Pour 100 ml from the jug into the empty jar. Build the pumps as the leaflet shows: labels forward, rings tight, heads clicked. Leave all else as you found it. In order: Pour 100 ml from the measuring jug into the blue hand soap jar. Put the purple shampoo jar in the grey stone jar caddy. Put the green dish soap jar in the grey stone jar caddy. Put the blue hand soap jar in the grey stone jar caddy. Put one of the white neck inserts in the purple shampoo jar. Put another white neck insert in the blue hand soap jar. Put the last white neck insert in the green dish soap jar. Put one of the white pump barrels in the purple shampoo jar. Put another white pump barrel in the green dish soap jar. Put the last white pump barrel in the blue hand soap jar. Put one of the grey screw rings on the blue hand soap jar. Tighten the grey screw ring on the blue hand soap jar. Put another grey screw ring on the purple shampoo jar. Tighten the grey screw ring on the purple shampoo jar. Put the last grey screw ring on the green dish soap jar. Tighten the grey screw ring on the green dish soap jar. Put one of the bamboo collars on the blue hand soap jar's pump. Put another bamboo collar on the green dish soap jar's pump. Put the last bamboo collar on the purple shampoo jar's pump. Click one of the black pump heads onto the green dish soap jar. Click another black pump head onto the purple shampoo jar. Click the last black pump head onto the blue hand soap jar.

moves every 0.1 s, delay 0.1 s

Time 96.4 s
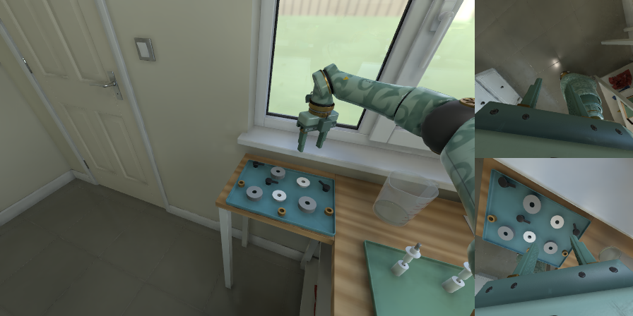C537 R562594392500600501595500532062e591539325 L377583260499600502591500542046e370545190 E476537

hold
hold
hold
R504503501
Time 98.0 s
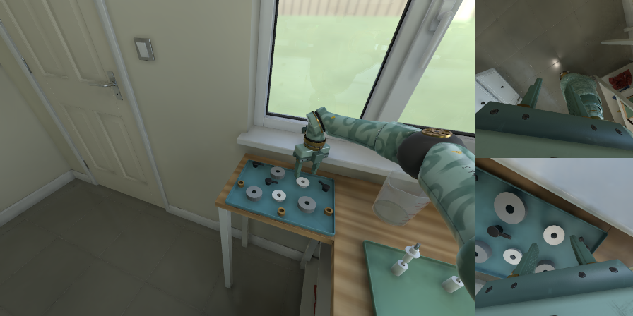C537 R565625393500600500595500530062e588553326 L377583260499600502591500542046e370545190 E476537

hold
hold
hold
hold
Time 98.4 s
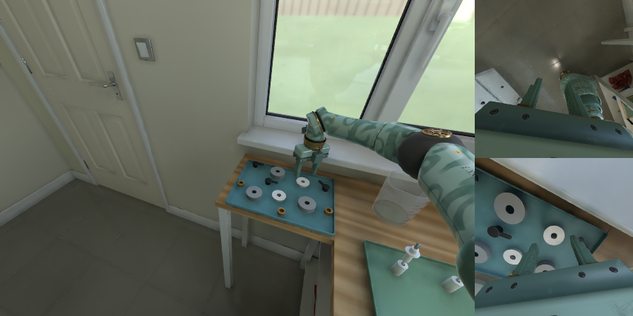C537 R565625393500600501595500530062e588553326 L377583260499600502591500542046e370545190 E476537

R500504500
R500510500
R500518500
R500522500
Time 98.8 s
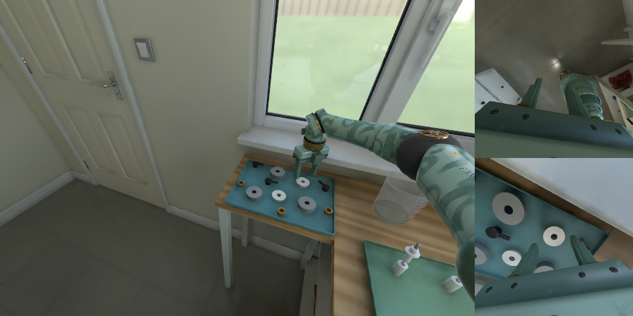C537 R565627393500600500595500530062e587554326 L377583260499600502591500542046e370545190 E476537

R501519499
R501512499
R500506500
hold
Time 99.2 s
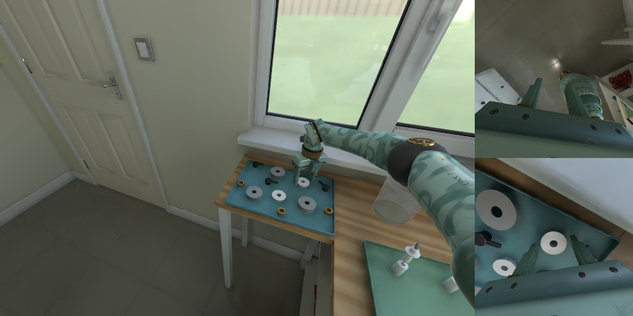C537 R565634393500600500595499530062e585558326 L377583260499600502591500542046e370545190 E476537

hold
hold
R501499499500500500460
R500499499500500500460
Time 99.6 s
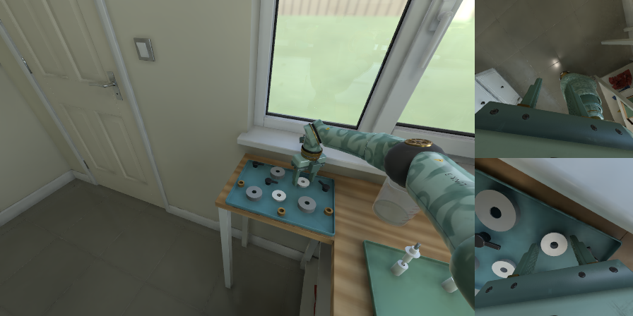C537 R565635393500600501595499530062e584559327 L377583260499600502591500542046e370545190 E476537

R500499500500500500460
R500499500500500500490
R500499500500500500490
R500500499500500500490
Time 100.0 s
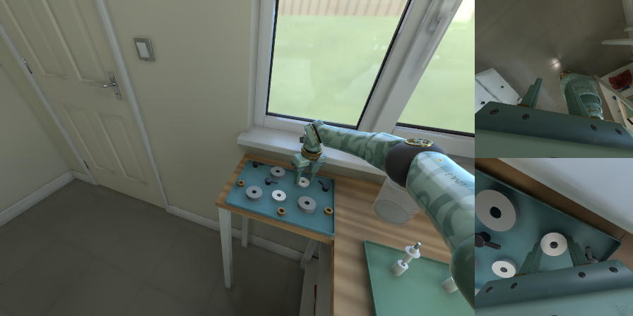C537 R565635393500600500595499530048e584558327 L377583260499600502591500542046e370545190 E476537

hold
hold
R501499500
hold
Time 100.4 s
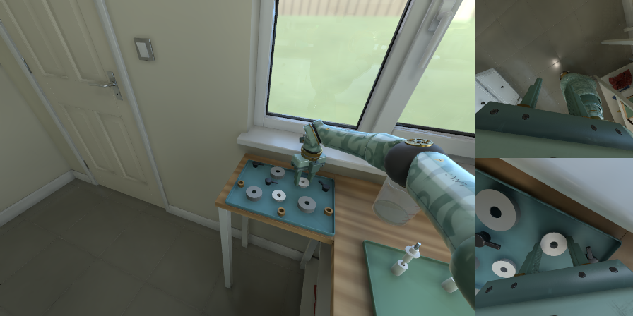C537 R565635393500600500595499530048e584558327 L377583260499600502591500542046e370545190 E476537

hold
hold
R500494500
R500488500
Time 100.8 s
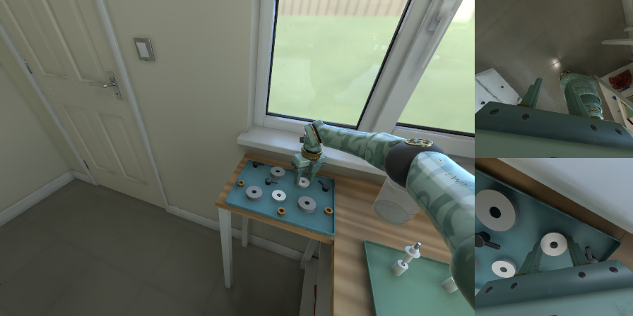C537 R565635393500600500595499530048e584558327 L377583260499600502591500542046e370545190 E476537

R500477499500499500500
R500467498499496500500
R501456496496492499500
R502450493494488498500
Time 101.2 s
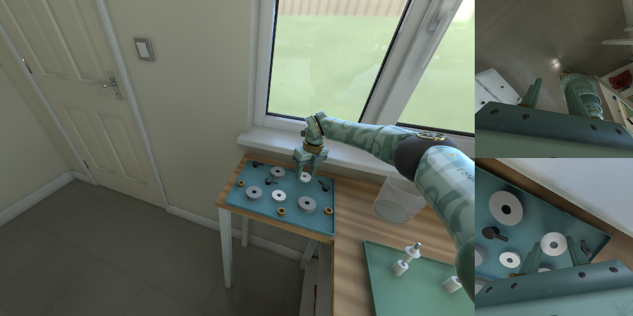C537 R565626393500600500595499533048e587554326 L377583260499600502591500542046e370545190 E476537

R504449489494486497500
R505453484494486497500
R506459477494487497500
R508466471494488497500
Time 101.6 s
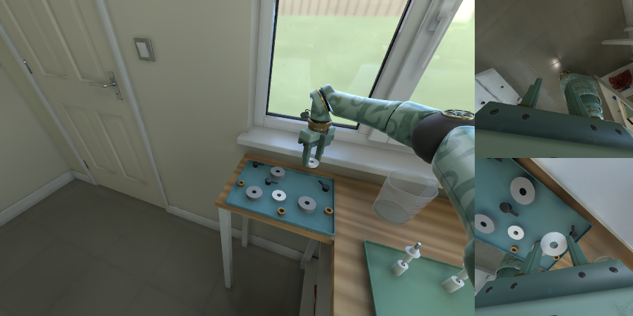C537 R566605388505600493587500550048e590543326 L377583260499600502591500542046e370545190 E476537

R508471469495489497500
R508475472496490497500
R506482479496493497500
R504489487497496498500
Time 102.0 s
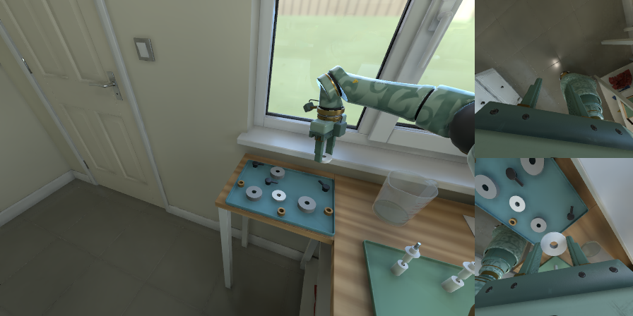C537 R569592377510599488577500564048e599536321 L377583260499600502591500542046e370545190 E476537

R501494494
hold
hold
hold
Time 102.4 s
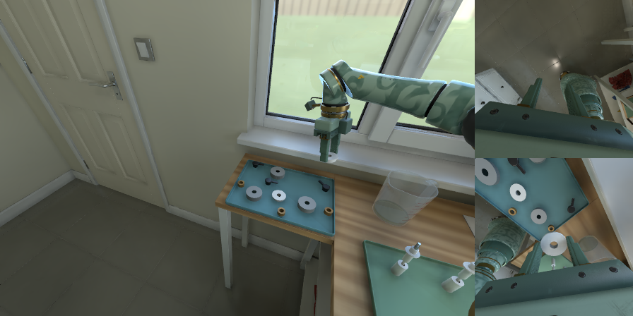C537 R570590373513598486575500566048e601534319 L377583260499600502591500542046e370545190 E476537

B499499498
B495495491
B489490480
B483486470
R503500499 B478481460
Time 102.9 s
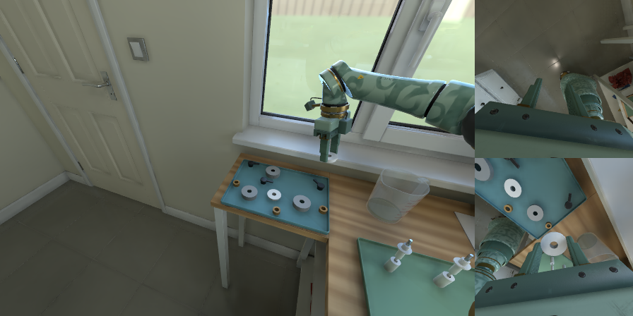C537 R570589373513598486575500566048e603534318 L377583260500600502591500542046e372545190 E476537

B473477452
B469474444
B465471437
B462468431
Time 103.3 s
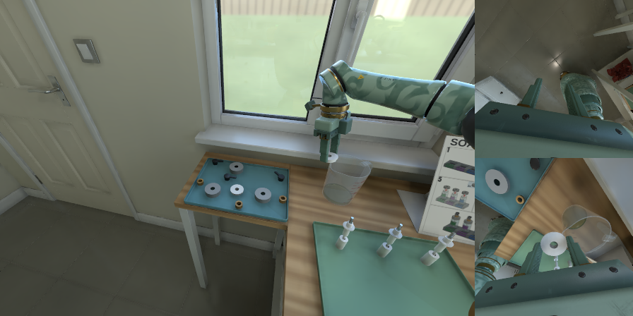C537 R570590373513598486575500566048e605534316 L377583260500600502591500542046e372545192 E476537

B459467427
B457466425
B456465424
B457465425
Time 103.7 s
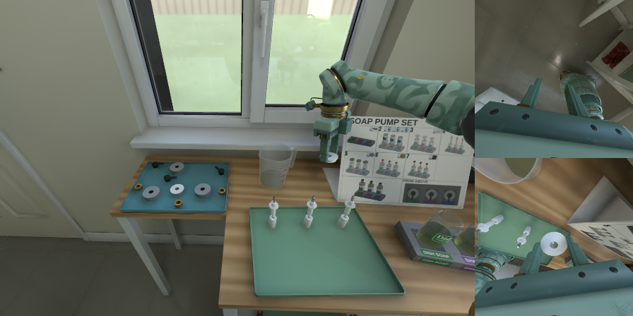C537 R570590373512598486575500566048e606534315 L377583260499600501591500542046e372545192 E476537

B459467426
B460468429
B463470434
B467472441
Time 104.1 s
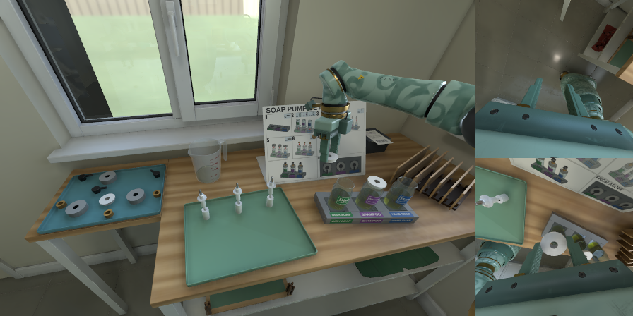C537 R570590373512598486575500566048e600534319 L377583260499600501591500542046e370545189 E476537

B471476448
B476479456
B481484465
R499499500 B487488475
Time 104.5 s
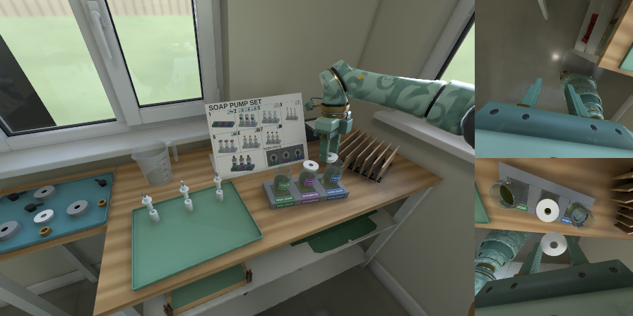C537 R570590373512598486575500566048e600534319 L377583260499600501591500542046e370545190 E476537

B492493486
hold
hold
hold
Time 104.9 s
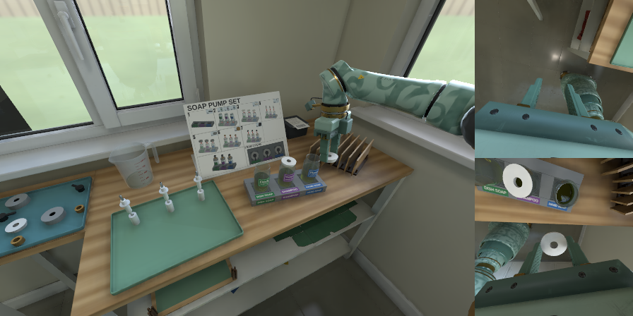C537 R570590373512598486575500566048e600534319 L377583260499600502591500542046e370545190 E476537

hold
hold
R500502504500499500500
R499505510
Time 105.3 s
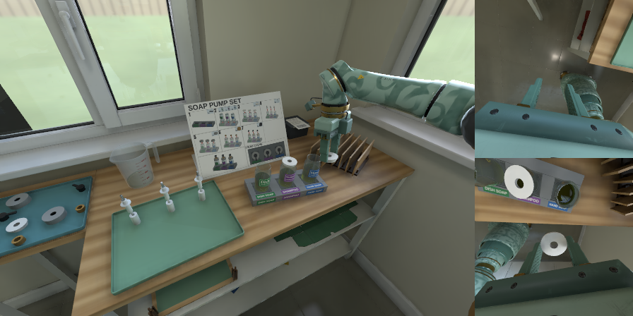C537 R570590373513598486575500566048e600534320 L377583260499600502591500542046e370545190 E476537

R499510520499498499500
R500514529499496499500
R500515533499495499500
R500515532500496499500
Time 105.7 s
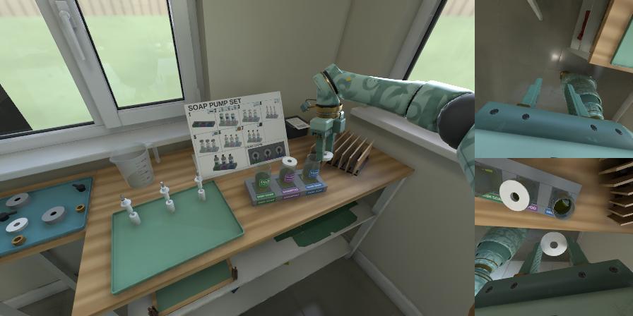C537 R570594381514598485572501569048e592535325 L377583260499600502591500542046e370545190 E476537

R500512524500497498500
R500507515
R500503507501499499500
R501500502501499500500
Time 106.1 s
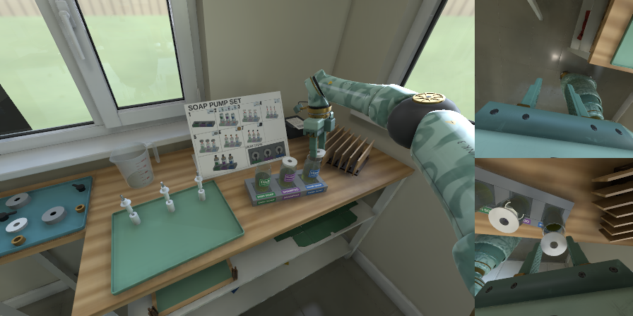C537 R570599391516597484570500572048e578539330 L377583260499600502591500542046e370545189 E476537

hold
hold
hold
hold
R500500499
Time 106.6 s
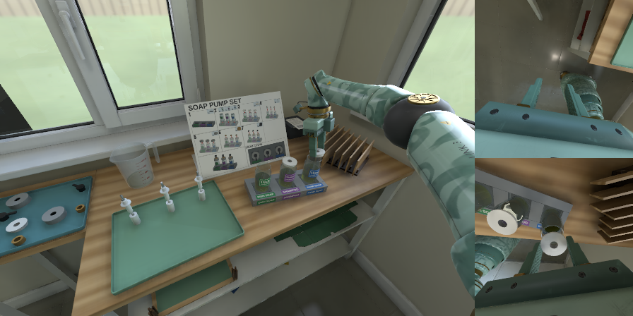C537 R570599392516597485569500573048e577539331 L377583260499600502591500542046e370545190 E476537

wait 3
R500500500
R500503500
R499505500500499500500
R499505500
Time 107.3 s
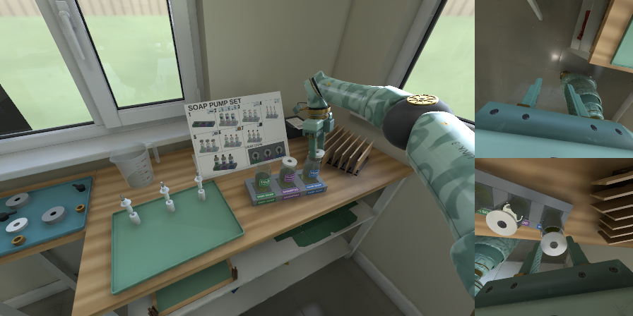C537 R570600392516597485569500573048e577539331 L377583260499600502591500542046e370545190 E476537

R499505500
R500505500500500501500
R500504500500502500500
R499502501501507499500
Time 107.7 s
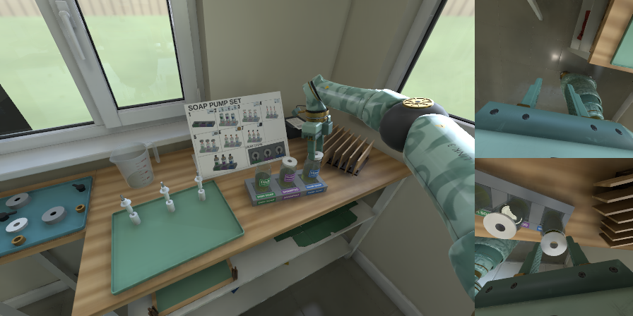C537 R570602392516598485568500573048e576541331 L377583260499600502591500542046e370545190 E476537

R498501501503511499500
R498500501504513499500
R499501501504513501500
R500501500506513503500
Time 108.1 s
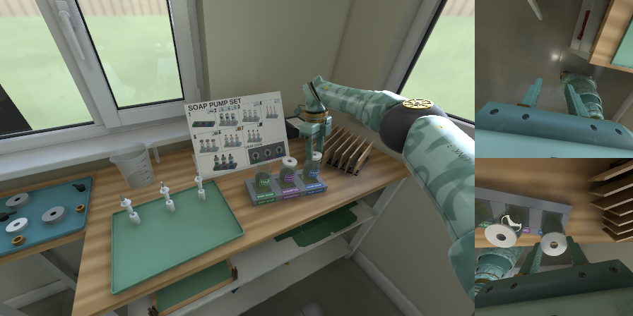C537 R569603393515598486579496561048e576541331 L377583260499600502591500542046e370545190 E476537

R500501500508514505500
R501501500509514507500
R501502499508513507500
R501503499506511506500
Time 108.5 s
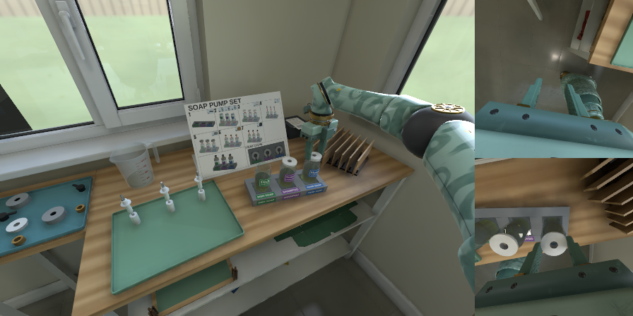C537 R569604393505600495590497543048e586542328 L377583260499600502591500542046e370545190 E476537

R501503499504509505500
R501502499503505503500
hold
hold
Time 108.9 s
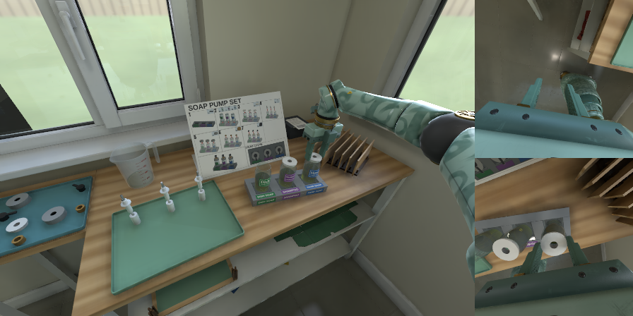C537 R569605393499600501594500533048e593544325 L377583260499600502591500542046e370545190 E476537

R500501500499500500514
hold
R500500500500500500500
hold
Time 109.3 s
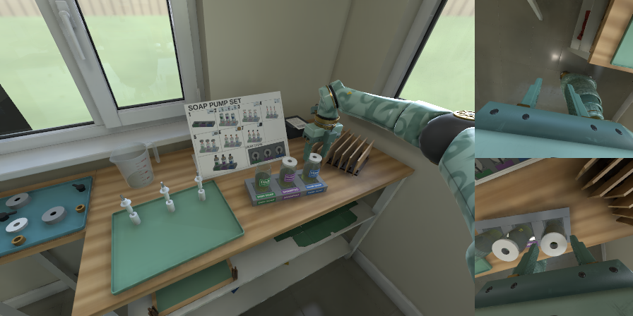C537 R569605393499600500594500533062e592544325 L377583260499600502591500542046e370545190 E476537

hold
hold
hold
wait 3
R499493499
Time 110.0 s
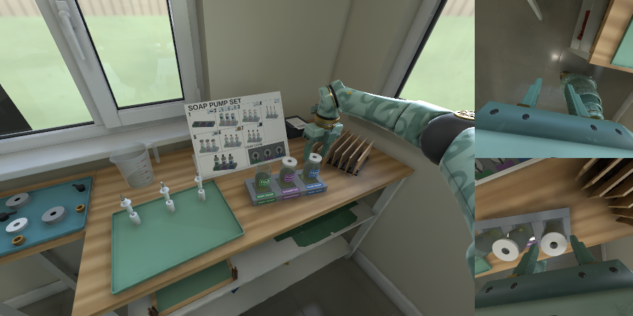C537 R569605393499600501594500533062e593544325 L377583260499600502591500542046e370545190 E476537

R496486499
R487480498
R479478497500501499500
R480482497
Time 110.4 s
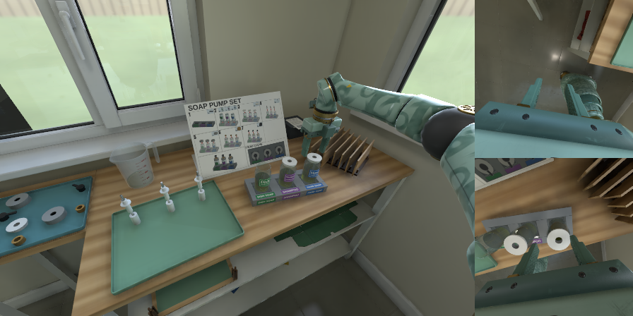C537 R565599393499600501595500533062e592542325 L377583260499600502591500542046e370545190 E476537

R485488497
R492494498
hold
R500500500
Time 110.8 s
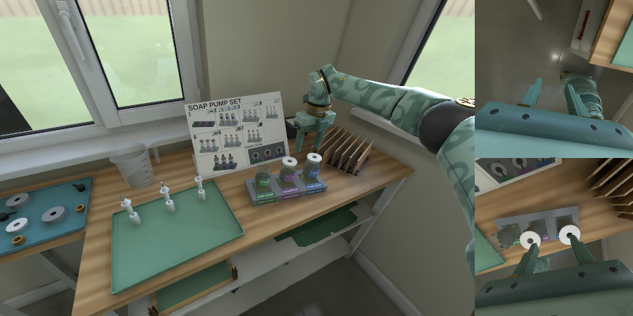C537 R560595392500600501595499532062e590539326 L377583260499600502591500542046e370545190 E476537

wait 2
B502502504
B504506510
B507510517
B510515524
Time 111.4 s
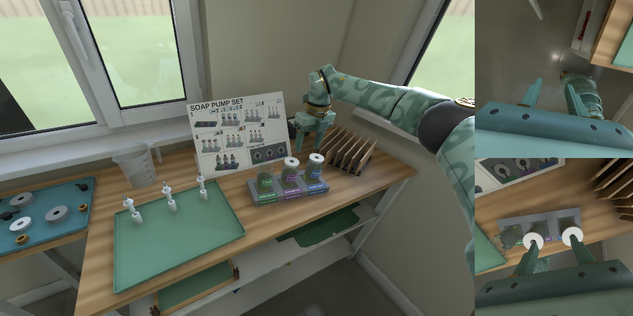C537 R560595392500600501595500532062e589539326 L377583260499600502591500542046e370545190 E476537

B514519532
B516522537
B518525543
B519529548
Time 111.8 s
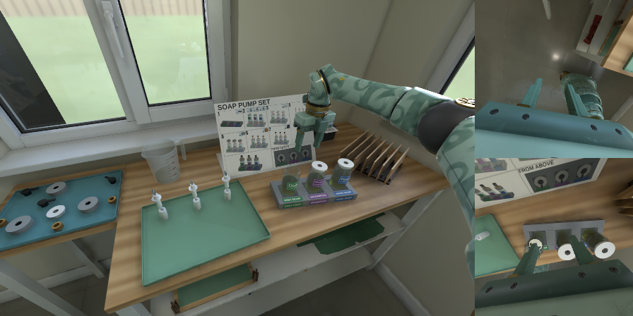C537 R560595392500600501595500532062e590539326 L377583260499600502591500542046e370545190 E476537

B521532552
B523534556
B524535559
B525537561
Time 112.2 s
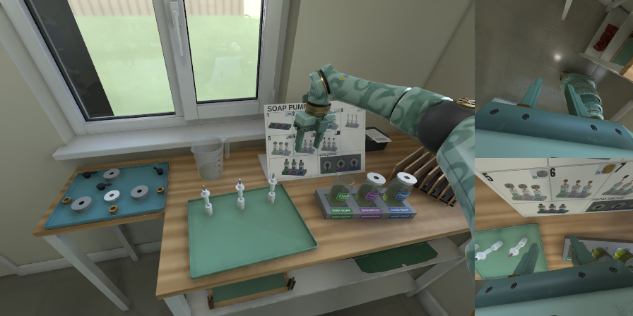C537 R560595392500600501595500532062e585539328 L377583260499600502591500542046e369545187 E476537

B525538562
B525538562
B524537561
B524536560
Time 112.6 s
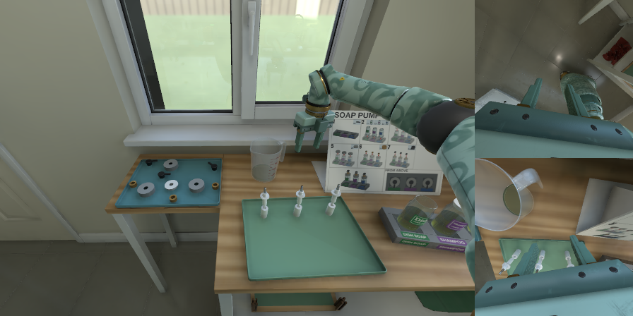C537 R560595392500600501595500532062e590539326 L377583260499600502591500542046e371545189 E476537

B523535558
B522532554
B521530550
B519527545
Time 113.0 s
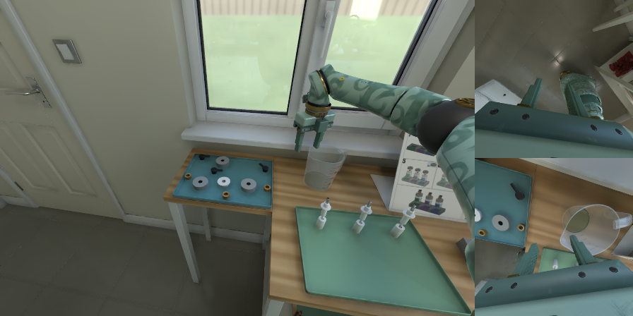C537 R560595392500600501595499532062e590539326 L377583260500600502591500542046e371545189 E476537

B516524540
B514520534
B512516528
B509512520
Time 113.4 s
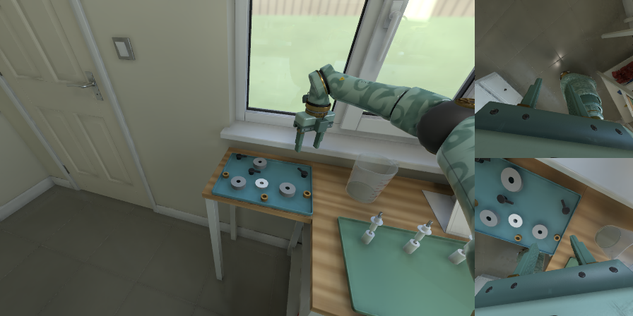C537 R560595392500600501595499532062e590539326 L377583260500600502591500542046e371545190 E476537

B506508513
B503504506
hold
hold
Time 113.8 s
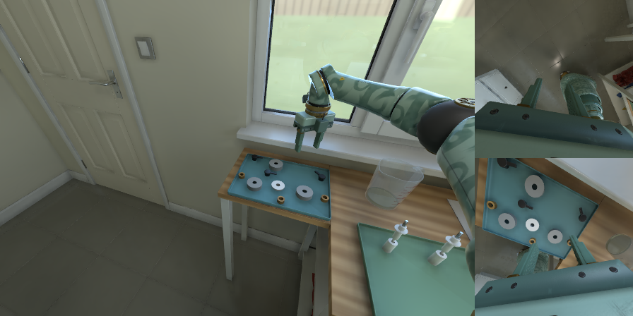C537 R560595392500600501595499532062e590539326 L377583260500600502591500542046e371545190 E476537

hold
hold
R495504499
R490510498
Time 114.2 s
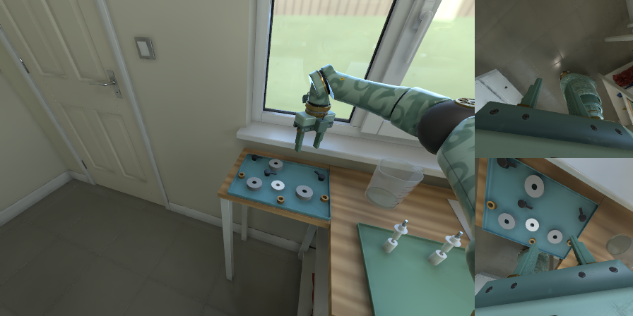C537 R560595392500600501595500532062e590539326 L377583260499600502591500542046e370545190 E476537

R480519496
R471527494
R466534493
R466537494
